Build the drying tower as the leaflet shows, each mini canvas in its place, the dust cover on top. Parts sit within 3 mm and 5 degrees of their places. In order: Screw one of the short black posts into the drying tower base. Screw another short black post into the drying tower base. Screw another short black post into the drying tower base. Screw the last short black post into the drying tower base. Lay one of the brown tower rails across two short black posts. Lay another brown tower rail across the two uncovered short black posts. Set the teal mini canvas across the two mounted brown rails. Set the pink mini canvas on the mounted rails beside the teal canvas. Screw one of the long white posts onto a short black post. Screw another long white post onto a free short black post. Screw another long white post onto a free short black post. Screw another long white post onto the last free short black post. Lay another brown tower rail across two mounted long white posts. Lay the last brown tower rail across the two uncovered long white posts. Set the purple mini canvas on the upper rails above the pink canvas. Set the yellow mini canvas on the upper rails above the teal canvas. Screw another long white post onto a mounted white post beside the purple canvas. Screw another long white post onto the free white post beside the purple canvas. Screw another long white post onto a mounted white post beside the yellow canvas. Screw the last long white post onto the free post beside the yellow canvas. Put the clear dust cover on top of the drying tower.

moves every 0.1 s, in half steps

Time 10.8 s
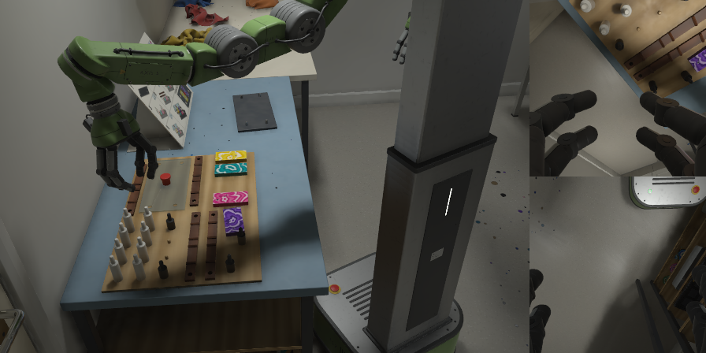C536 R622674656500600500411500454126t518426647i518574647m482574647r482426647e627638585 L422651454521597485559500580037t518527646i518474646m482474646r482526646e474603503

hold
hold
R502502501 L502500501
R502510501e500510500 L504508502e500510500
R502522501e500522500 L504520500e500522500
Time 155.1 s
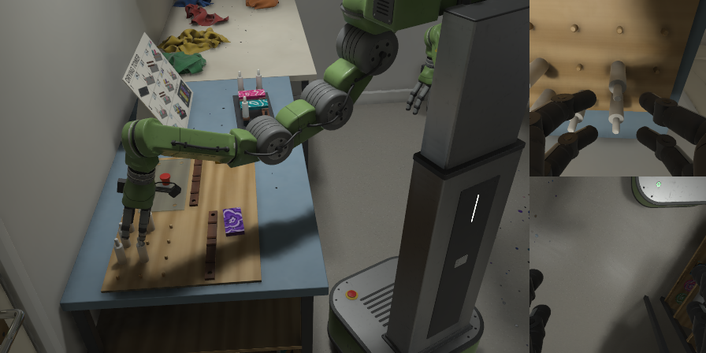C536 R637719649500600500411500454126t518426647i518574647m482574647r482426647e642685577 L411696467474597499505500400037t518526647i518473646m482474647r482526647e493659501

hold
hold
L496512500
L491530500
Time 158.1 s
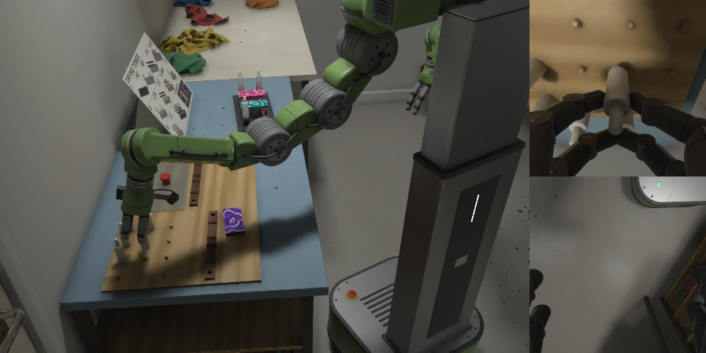C536 R637719649500600500411500454126t518426647i518574647m482574647r482426647e642685577 L408702469473596499505500400017t518515646i518482646m482494643r482506643e493662504

L551476607501512498500
L557486621501516498500
L557488623501518498500
L558492623501520498500
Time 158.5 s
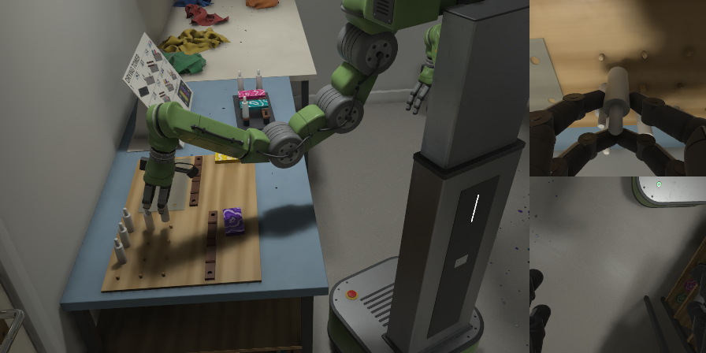C536 R637719649500600500411500454126t518426647i518574647m482574647r482426647e642685577 L420698494473596501494500400017t518515646i518482646m482494643r482506643e502672515

L558492623501522498500
L558492623501524498500
L558492623501526498500
L559492622501526498500
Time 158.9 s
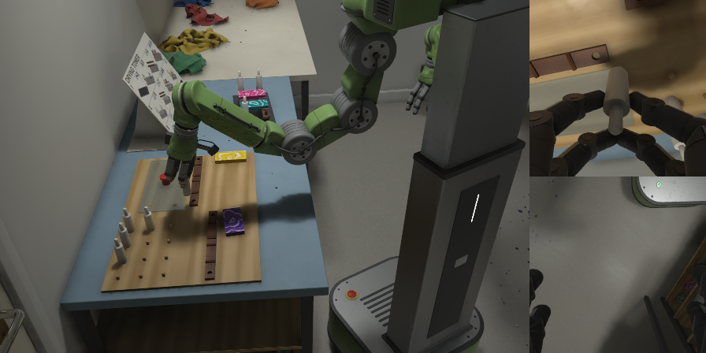C536 R637719649500600500411500454126t518426647i518574647m482574647r482426647e642685577 L430696516473596504480499402017t518515646i518482646m482494643r482506643e512677526

L558492623501526498500
L558490623501528498500
L558492623503528499500
L559490622503528499500
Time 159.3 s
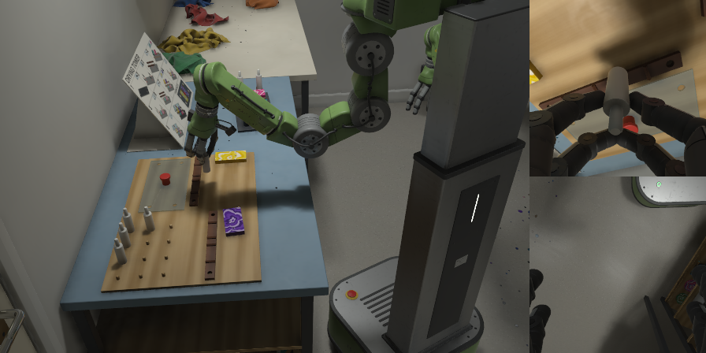C536 R637719649500600500411500454126t518426647i518574647m482574647r482426647e642685577 L443694544475596510460499408017t518515646i518482646m482494643r482506643e521678535

L559492622501528498500
L559492622501528498500
L558492623501528498500
L558490623503528499500
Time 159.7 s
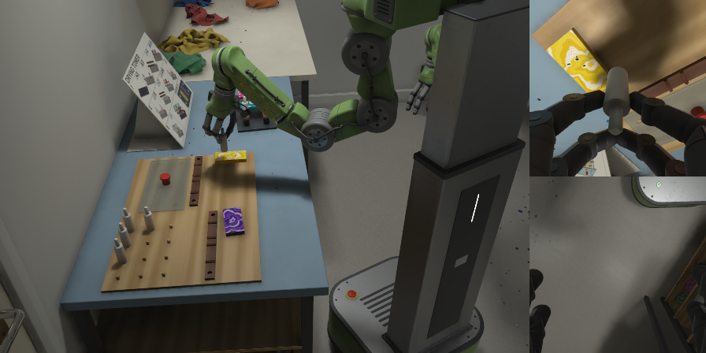C536 R637719649500600500411500454126t518426647i518574647m482574647r482426647e642685577 L455693569478596514443499418017t518515646i518482646m482494643r482506643e528678542

L557492621503526499500
L558492619503524499500
L557490621501524498500
L559490622501524498500
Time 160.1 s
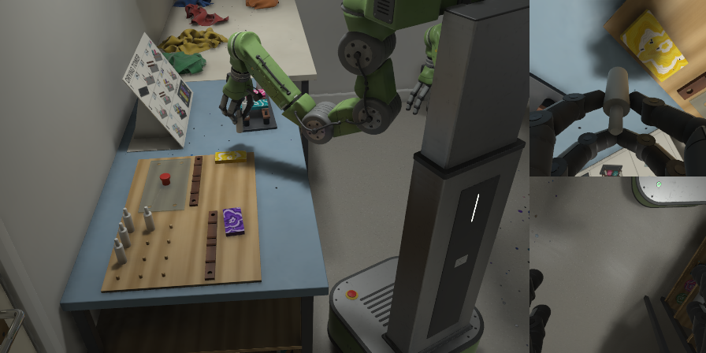C536 R637719649500600500411500454126t518426647i518574647m482574647r482426647e642685577 L465691591480596518431499427017t518515646i518482646m482494643r482506643e530676549

L557490621502522501500
L557490621502520501500
L557492621503520499500
L554498615503516499500
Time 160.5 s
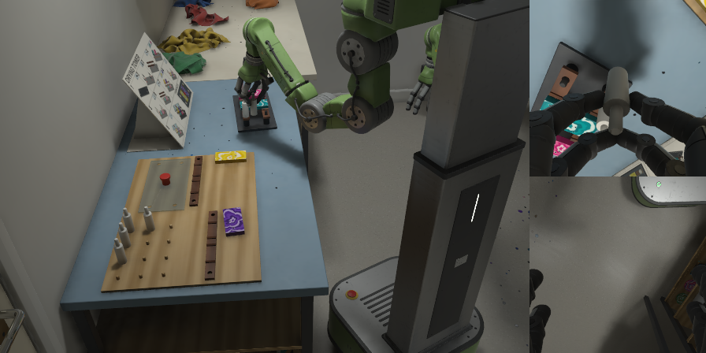C536 R637719649500600500411500454126t518426647i518574647m482574647r482426647e642685577 L478690620484597520420499440017t518515646i518482646m482494643r482506643e530674561

L549508601503512499500
L534520572502508501500
L520528541502506501500
L508520515
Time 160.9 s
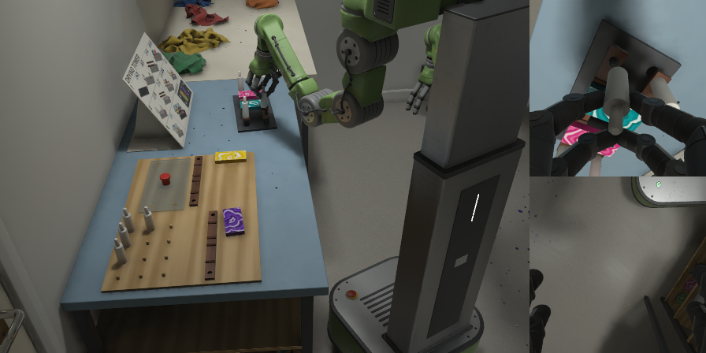C536 R637720649500600500411500454126t518426647i518574647m482574647r482426647e642685577 L486694636485597521416499445017t518515646i518482646m482494643r482506643e530677569

hold
L501500498501500498500
hold
hold
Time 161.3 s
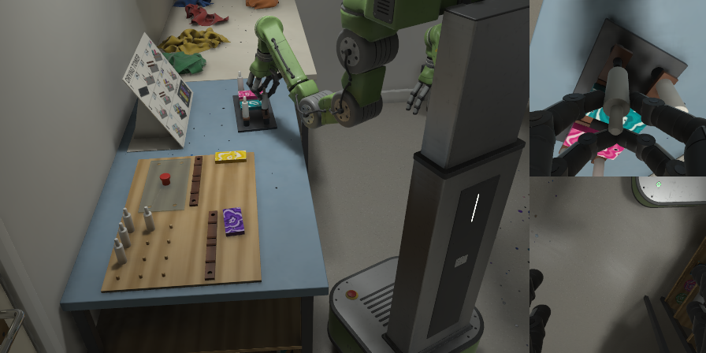C536 R637719649500600500411500454126t518426647i518574647m482574647r482426647e642685577 L486695636486597522416500445017t518515646i518482646m482494643r482506643e530678570

Le513464477
Le513464477
L500498496
hold
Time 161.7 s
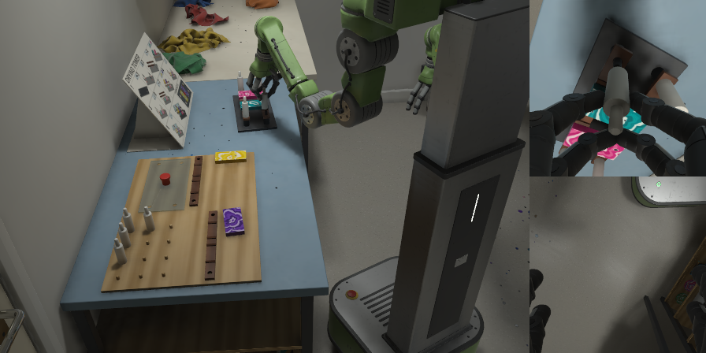C536 R637720649500600500411500454126t518426647i518574647m482574647r482426647e642685577 L486695636486597522416500445017t518515646i518482646m482494643r482506643e530678569

L500498496
hold
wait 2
L502500496
L503502495
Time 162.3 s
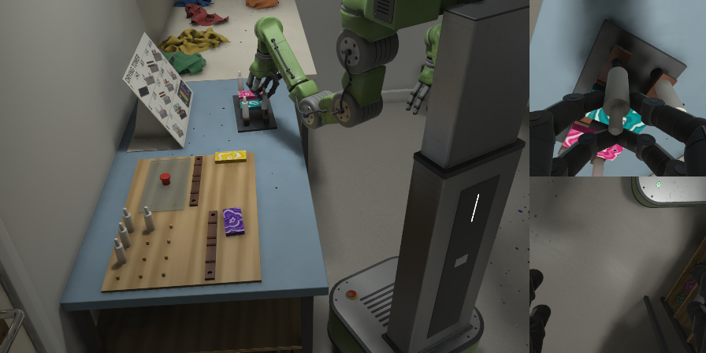C536 R637720649500600500411500454126t518426647i518574647m482574647r482426647e642685577 L486695636486597522416500445017t518515646i518482646m482494643r482506643e530678569

L505506494
L505506494501500498500
L503508495e503502493
L502508496e503502495
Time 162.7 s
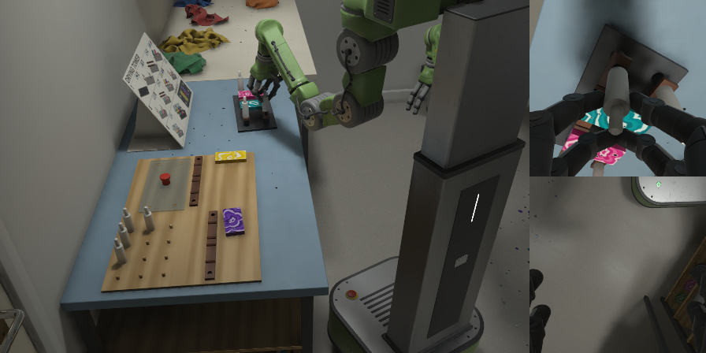C536 R637719649500600500411500454126t518426647i518574647m482574647r482426647e642685577 L486697635487597522416501445017t518515646i518482646m482494643r482506643e531679568

L501510498e502504496
L501510498e501506498
L501510498e502504496
L501508498
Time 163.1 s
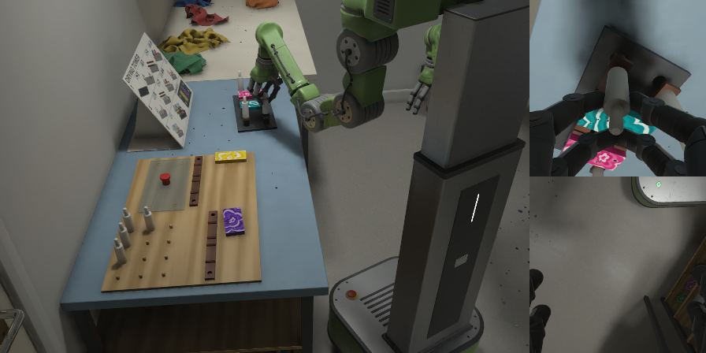C536 R637720649500600500411500454126t518426647i518574647m482574647r482426647e642685577 L486699635487597522416501445017t518515646i518482646m482494643r482506643e531679567

L501508498
L501508498
L501506498
hold
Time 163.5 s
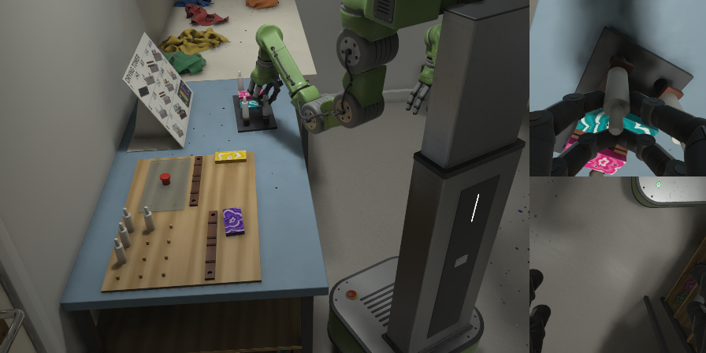C536 R637719649500600500411500454126t518426647i518574647m482574647r482426647e642685577 L487701635487597522416501445017t518515646i518482646m482494643r482506643e532680567

hold
Lt500491497i500513495m500505498r500495498
L501498498t500497499i500505498m500502499r500498499
L501496498t500501500i500499500m500499500r500501500
L501492498t500501500i500499500m500499500r500501500
L501478498t500502500i500498500m500498500r500502500
L500460496t500502500i500498500m500498500r500502500
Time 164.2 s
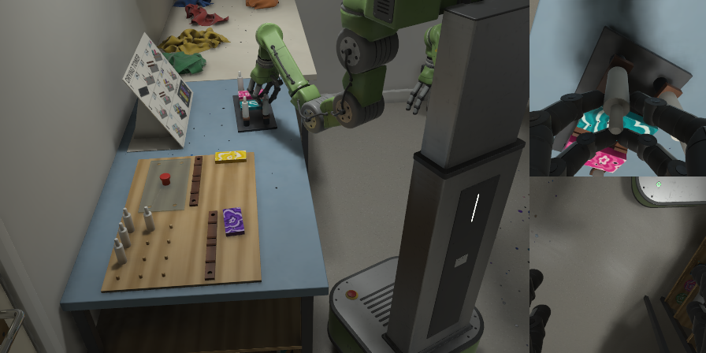C536 R637720649500600500411500454126t518426647i518574647m482574647r482426647e642685577 L487699635487597522416501445021t518517647i518480647m482492643r482507643e531679567

L497448483t500505500i500495500m500492501r500508501
L492450465500502500500t500509500i500491500m500485502r500516502
L482466431498506499500i500494500m500486503r500515503
L470484397496508498500i500497500m500490502r500511502
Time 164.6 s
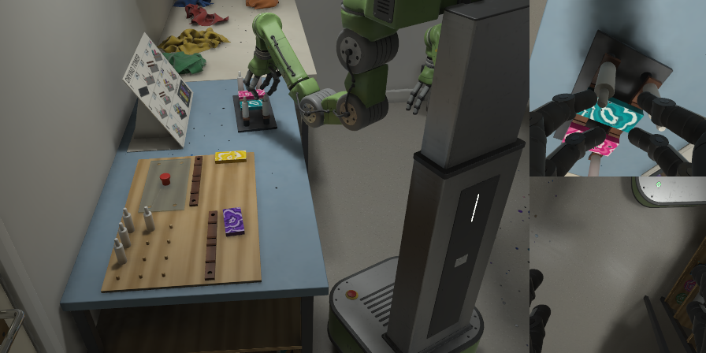C536 R637720649500600500411500454126t518426647i518574647m482574647r482426647e642685577 L485690630487597523416501446034t518524647i518474647m482482645r482518645e531674564

L460500375495508496500m500494501r500506501
L452508368495510497500
L448514368493512497500
L445514369493514497500
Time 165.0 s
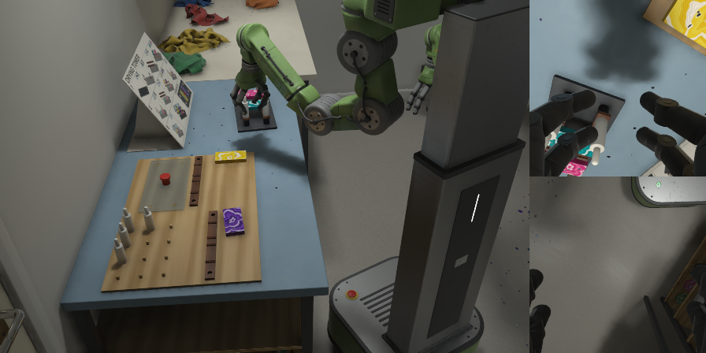C536 R637719649500600500411500454126t518426647i518574647m482574647r482426647e642685577 L475691602491597520412501453038t518527647i518473647m482474646r482526646e532671550

L442514370492514498500r500501500
L442514370492514498500
L443514369490516497500
L443514369490516497500
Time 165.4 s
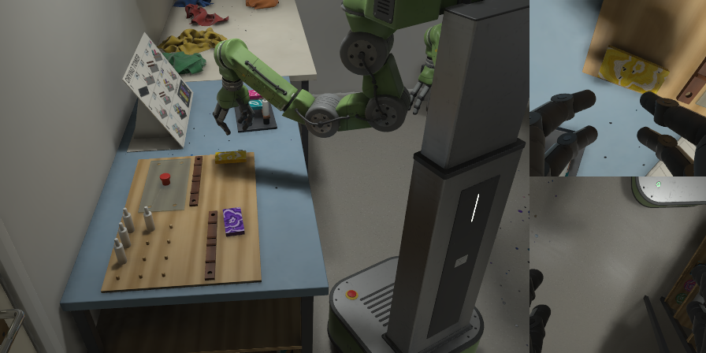C536 R637720649500600500411500454126t518426647i518574647m482574647r482426647e642685577 L464694576495598517407502463038t518527647i518473647m482473646r482527646e531667542

L446514368489516499500
L449512367491516500500
L452512364491516500500
L458512362491516500500
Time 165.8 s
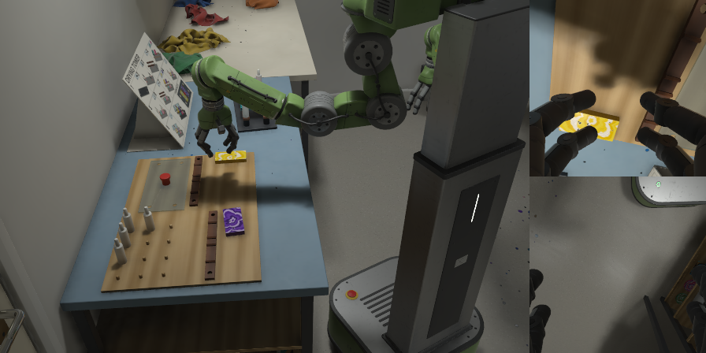C536 R637719649500600500411500454126t518426647i518574647m482574647r482426647e642685577 L453696549498599512404501474038t518527647i518473647m482473646r482527646e526662535

L465512361489516499500
L472512360489516499500
L483514361491514500500
L492514359493512501500
